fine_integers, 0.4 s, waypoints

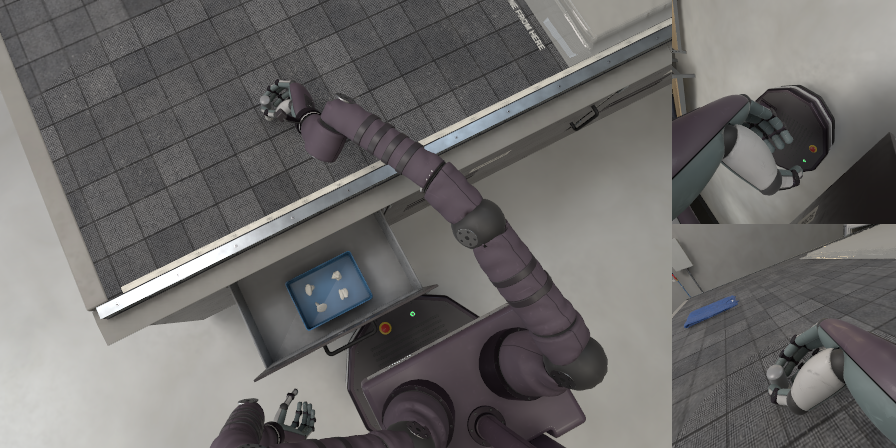R 899 121 371, 51 59 -62, 75 -66 0, 19, tips 15 26 139, 21 60 141, 4 60 140, -13 55 136, -27 58 121. L 199 402 110, 43 -55 -71, 83 -8 56, 34, tips 15 -17 139, 21 -67 141, 4 -67 141, -12 -67 136, -27 -70 121. Camera 378 190 1374, 17 -8 -98, -45 -89 0
89904,12064,37113,-23197,-10545,-11154,1938,1492,2591,13921,2071,6024,14095,393,6034,14038,-1251,5522,13611,-2730,5777,12079,19948,40162,10973,18747,14421,67,3436,1540,-1738,13939,2117,-6683,14052,409,-6665,14071,-1237,-6698,13574,-2728,-6986,12082

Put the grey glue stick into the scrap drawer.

88203,11445,42195,-23204,-10549,-11140,464,1592,3654,13666,2023,5116,13748,403,5554,13911,-1251,5411,13610,-2731,5759,12081,19954,40163,10973,18746,14419,71,3422,1524,-1690,13945,2113,-6678,14054,410,-6701,14070,-1236,-6714,13579,-2722,-7023,12072
